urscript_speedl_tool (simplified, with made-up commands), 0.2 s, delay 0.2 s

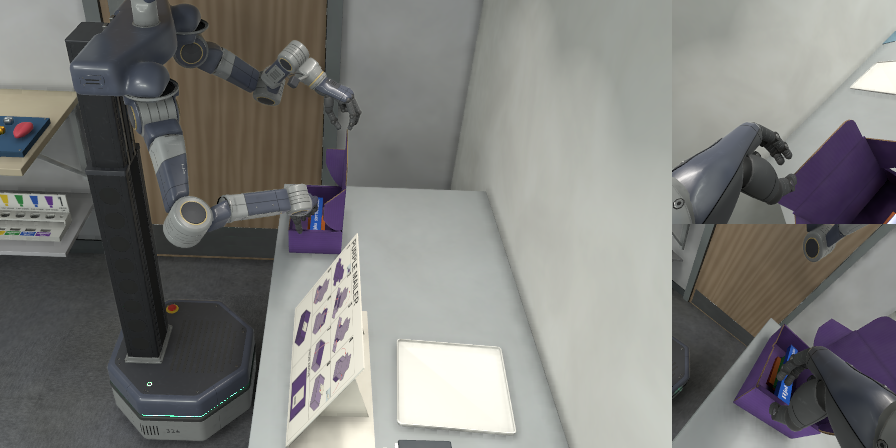R -60 1093 1465, 9 98 17, 0 -18 98, 32, tips 15 23 125, 23 70 125, 6 70 125, -10 40 66, -21 39 60. L 57 856 1625, 23 97 -9, -93 25 27, 20, tips 15 -30 124, 24 -66 125, 6 -65 125, -9 -40 66, -21 -39 59. Base. Camera 2001, 2 60 80, 100 -4 0

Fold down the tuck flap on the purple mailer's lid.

right: speedl(in_tool([0.000, 0.000, 0.000, 0.00, 0.00, 0.00]), a=5)
right: rq_move(169)
right: set_thumb([0.000, 0.000, 0.000])
right: set_index([0.000, 0.000, 0.000])
right: set_middle([0.000, 0.000, 0.000])
right: set_ring([0.000, 0.000, 0.000])
right: set_little([0.000, 0.000, 0.000])
left: speedl(in_tool([0.016, -0.003, 0.052, -0.16, -0.17, -0.51]), a=5)
left: rq_move(195)
left: set_thumb([0.000, 0.000, 0.000])
left: set_index([0.000, 0.000, 0.000])
left: set_middle([0.000, 0.000, 0.000])
left: set_ring([0.000, 0.000, 0.000])
left: set_little([0.000, 0.000, 0.000])
set_base([0.000, 0.000, 0.00])
